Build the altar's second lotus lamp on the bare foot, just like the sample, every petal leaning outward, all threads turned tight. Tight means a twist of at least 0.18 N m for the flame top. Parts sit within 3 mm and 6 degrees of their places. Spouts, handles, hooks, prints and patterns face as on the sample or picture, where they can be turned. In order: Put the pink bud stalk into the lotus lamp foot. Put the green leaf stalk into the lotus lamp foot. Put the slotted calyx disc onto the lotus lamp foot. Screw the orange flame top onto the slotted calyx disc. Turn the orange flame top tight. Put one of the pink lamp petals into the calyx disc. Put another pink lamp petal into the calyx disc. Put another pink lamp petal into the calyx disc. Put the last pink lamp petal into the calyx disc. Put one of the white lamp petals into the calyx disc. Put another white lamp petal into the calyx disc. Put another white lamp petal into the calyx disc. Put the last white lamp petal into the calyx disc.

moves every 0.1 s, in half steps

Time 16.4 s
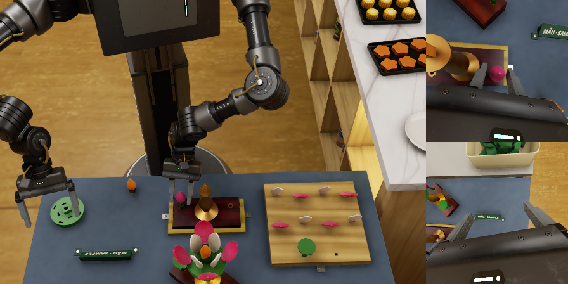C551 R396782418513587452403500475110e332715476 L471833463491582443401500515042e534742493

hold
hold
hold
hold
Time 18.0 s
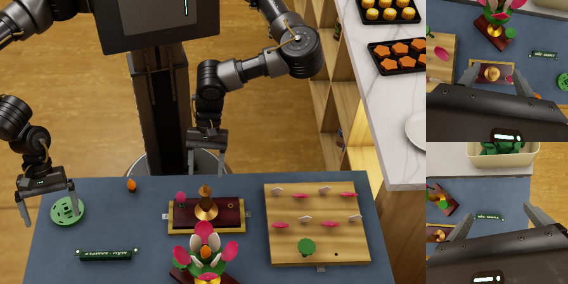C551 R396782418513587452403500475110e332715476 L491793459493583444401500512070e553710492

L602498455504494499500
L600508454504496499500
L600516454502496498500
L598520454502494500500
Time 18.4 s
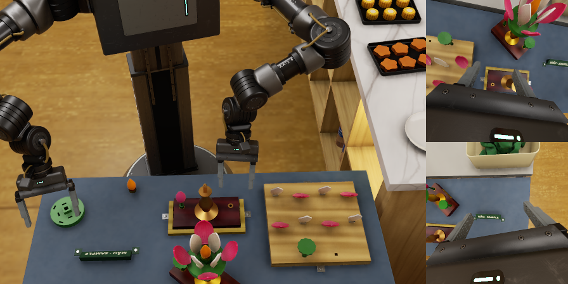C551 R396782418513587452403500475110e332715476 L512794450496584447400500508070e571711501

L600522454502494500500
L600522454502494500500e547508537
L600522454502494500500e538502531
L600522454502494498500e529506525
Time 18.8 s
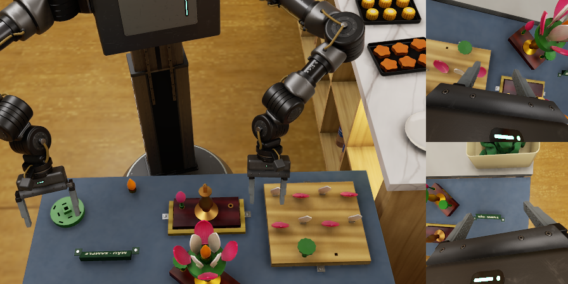C551 R396782418513587452403500475110e332715476 L536799439498586448400500503070e581713509

L596526454502494498500
L594534455
L588548456502496500500
L575564459502496500500
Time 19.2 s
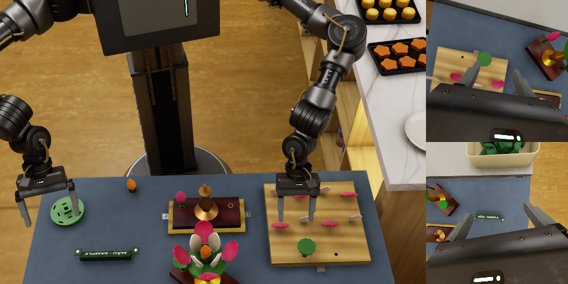C551 R396782418513587452403500475110e332715476 L555807429500587450400500500070e584718512

L555576463500496500500
L537584469
L522590476500498500500
L510590482
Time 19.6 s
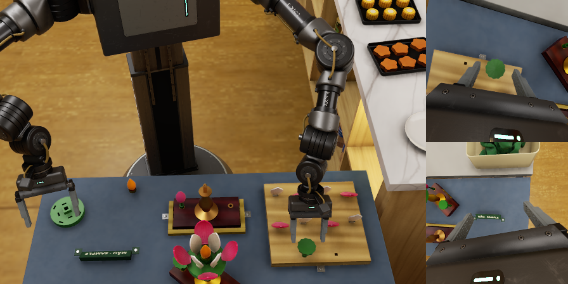C551 R396782418513587452403500475110e332715476 L562825423500587451400499498070e578729509

L501574488
L497552493
L497528495
hold
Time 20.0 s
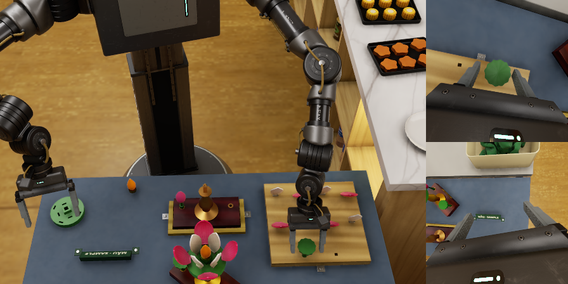C551 R396782418513587452403500475110e332715476 L563834422501587450400500498070e571738507

hold
hold
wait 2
L498498502500500500485
L498498502500500500474
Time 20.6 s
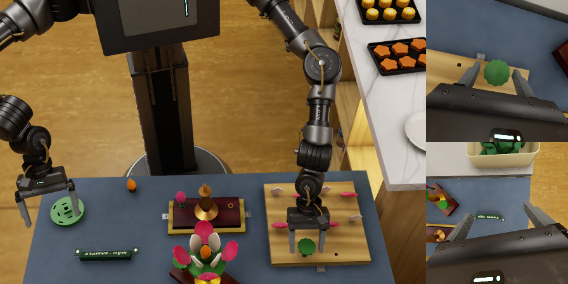C551 R396782418513587452403500475110e332715476 L562834422501587450400500498070e571738507

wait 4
L500500500500500500494
hold
hold
L500480500
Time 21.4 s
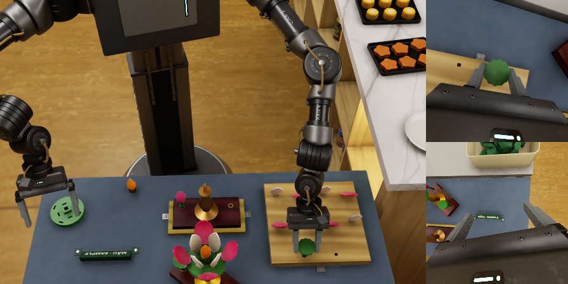C551 R396782418513587452403500475110e332715476 L562834422501587450400500498049e571738507

L498456502
L495426503e530442503
L490412508500500500500
L477408520
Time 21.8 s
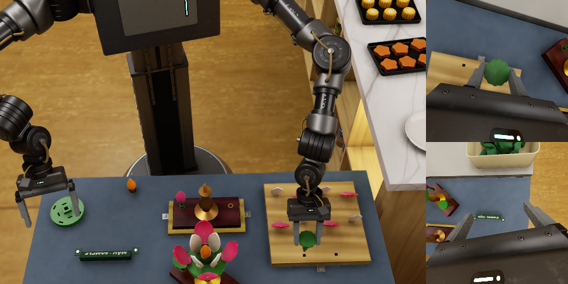C551 R396782418513587452403500475110e332714476 L561821422501587450400500498049e577728508

L460420532
L440446548
L423472561
L413496569
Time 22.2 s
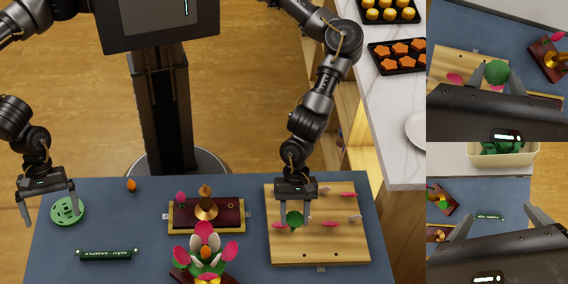C551 R396782418513587452403500475110e332715476 L550809431501587450400500498049e583720511

L413510571
L413520571e484514488
L413520571
L411518571
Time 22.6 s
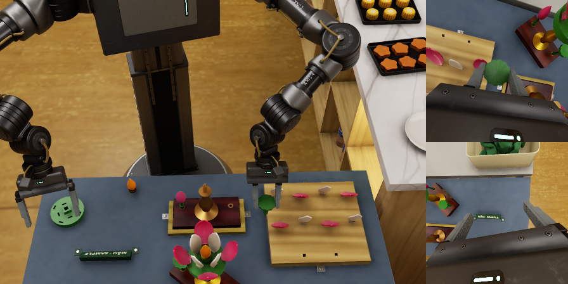C551 R396782418513587452403500475110e332715476 L532812446501586450400500498049e580722509

L415518569
L413520569
L418524566
L438540550
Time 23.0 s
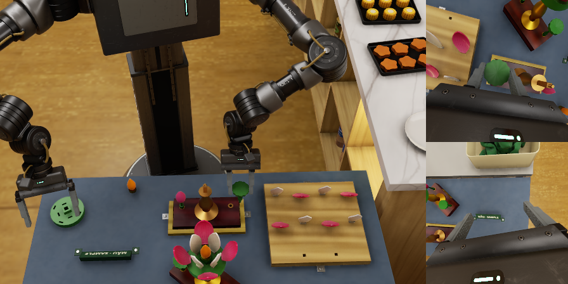C551 R396782418513587452403500475110e332715476 L514816460501587450400500498049e571729504

L463556531e467544493
L485558513e485538503
L497546505
L502526500
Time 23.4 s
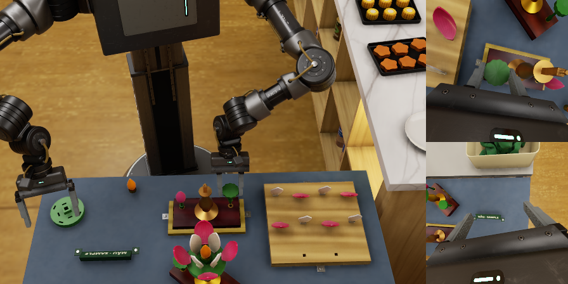C551 R396782418513587452403500475110e332715476 L509827464501587450400500498049e566737504

hold
hold
hold
hold
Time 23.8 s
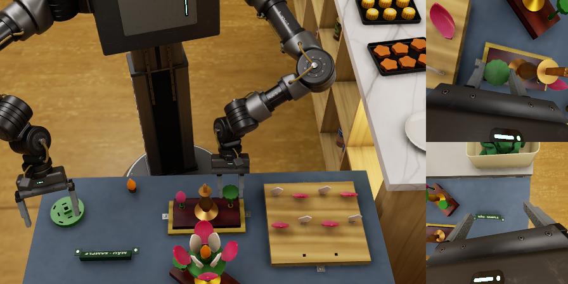C551 R396782418513587452403500475110e332715476 L509828464501587450400500498049e567737504

L502502502
hold
L502508502500500502500
L500514500
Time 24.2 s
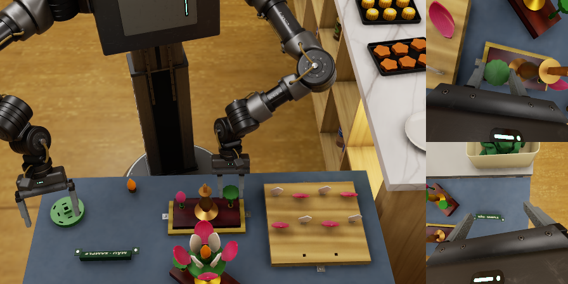C551 R396782418513587452403500475110e332715476 L510829464500587450400499498049e567738504

L500526500
L500532500
L500530502
L500522502
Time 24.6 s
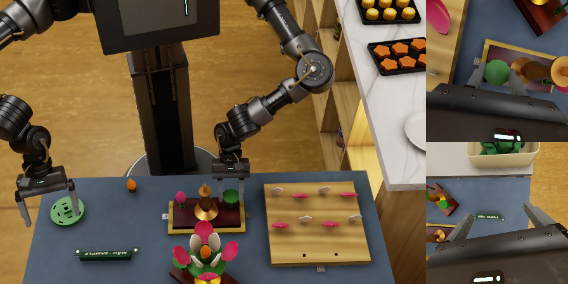C551 R396782418513587452403500475110e332715476 L510834464500586450400499498049e567741506

L500514500
hold
hold
hold
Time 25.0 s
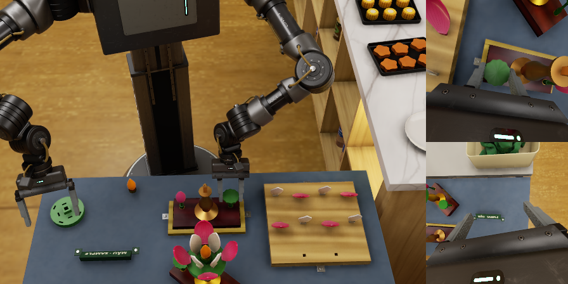C551 R396782418513587452403500475110e332715476 L510834464501586449400500498049e567741506

L500510502
L500506502502500500515
hold
hold
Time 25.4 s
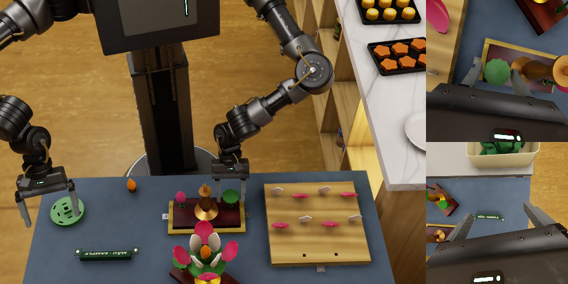C551 R396782418513587452403500475110e332715476 L509835464501587450400500498064e566742506

hold
hold
L500498500
hold
hold
